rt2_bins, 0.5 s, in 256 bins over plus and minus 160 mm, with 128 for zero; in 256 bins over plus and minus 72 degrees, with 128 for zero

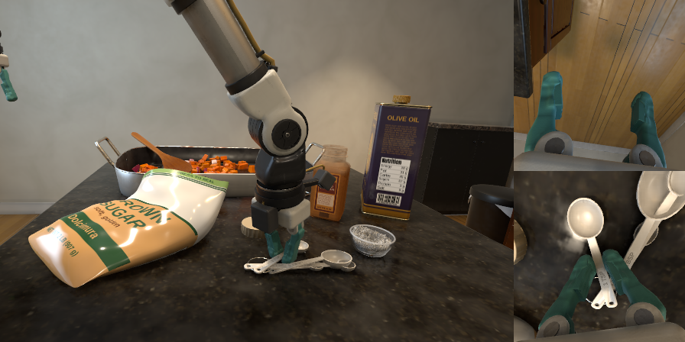R -8 -645 17, 12 -16 -98, -80 -60 0, 8. L 399 -50 206, 0 0 -100, 0 100 0, 72. Camera -403 -517 246, 95 -19 -25, -18 -98 6

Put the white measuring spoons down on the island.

0 128 128 128 128 128 128 177 128 128 128 128 128 128 0
